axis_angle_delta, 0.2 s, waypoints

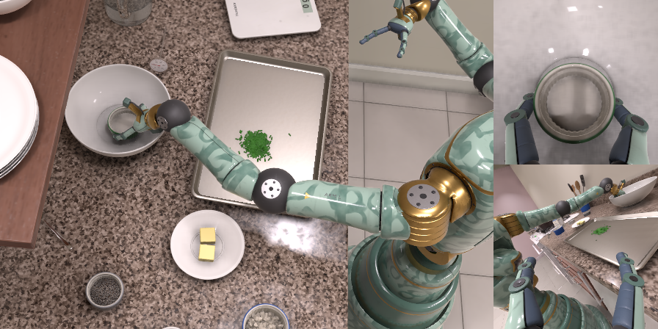R 382 -101 128, -18 98 -9, 91 13 -39, 83, tips 0 -50 96, 0 49 97. L 613 427 32, 63 28 -72, 41 -91 0, 61, tips 0 36 96, 0 -36 97. Camera -59 804 1337, 30 -35 -89, -64 -76 9

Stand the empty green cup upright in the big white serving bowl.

right position: 0.0 0.0 0.0
left position: 0.0 0.0 -0.7; gripper: 4.6; thumb: 0.0 -3.6 -1.0; index: 0.0 5.2 -2.4
